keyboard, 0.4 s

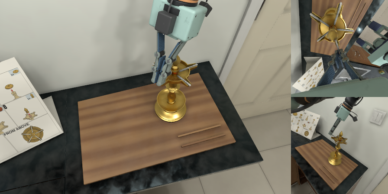R 16 386 315, -24 93 -27, 77 1 -64, 4. Base. Camera 657, -4 83 55, 100 5 0

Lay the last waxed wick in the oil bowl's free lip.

> d4 f11 w4 x4
